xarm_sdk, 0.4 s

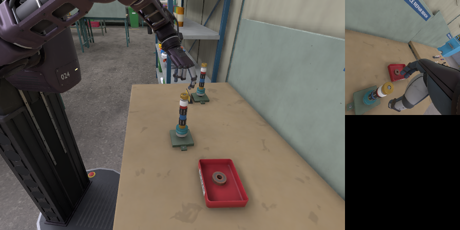R 505 46 262, 0 0 -100, 77 -63 0, 60, tips 13 3 104, 20 76 105, 5 76 105, -8 33 55, -18 33 50. Camera 521 -537 506, -7 83 -55, 99 11 3
arm.set_servo_cartesian([504.5, 46.5, 262.4, 180.0, 0.0, 50.6])
arm.set_gripper_position(635)
arm.move_thumb(12.6, 2.9, 104.4)
arm.move_index(19.8, 75.7, 105.2)
arm.move_middle(5.0, 75.6, 105.2)
arm.move_ring(-7.9, 33.4, 55.0)
arm.move_little(-17.8, 33.0, 50.0)

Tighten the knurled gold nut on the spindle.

arm.set_servo_cartesian([461.5, 25.9, 300.4, 179.9, -0.2, 62.2])
arm.set_gripper_position(633)
arm.move_thumb(12.6, 3.0, 104.4)
arm.move_index(19.7, 75.5, 105.2)
arm.move_middle(4.4, 75.8, 105.0)
arm.move_ring(-8.0, 33.5, 54.5)
arm.move_little(-17.7, 33.0, 50.1)
